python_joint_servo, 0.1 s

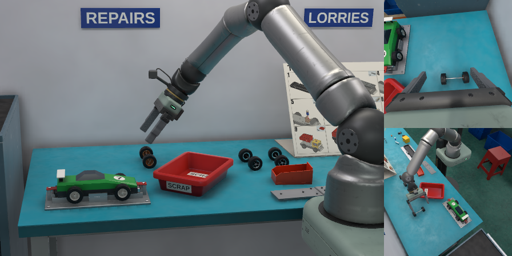R joints 65 48 -3 79 50 50 80, 413 -566 99, 60 1 -80, 1 -100 0, 110. Torso joints 484. Base. Camera 602 1069 562, -18 -95 -26, -98 19 2
arm.servo_j([1.141, 0.830, -0.048, 1.382, 0.865, 0.866, 1.399])
arm.gripper.move(0.110)
torso.move(0.484)
base.move(0.000, 0.000, 0.000)

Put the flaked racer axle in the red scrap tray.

arm.servo_j([1.168, 0.890, -0.046, 1.332, 0.871, 0.871, 1.370])
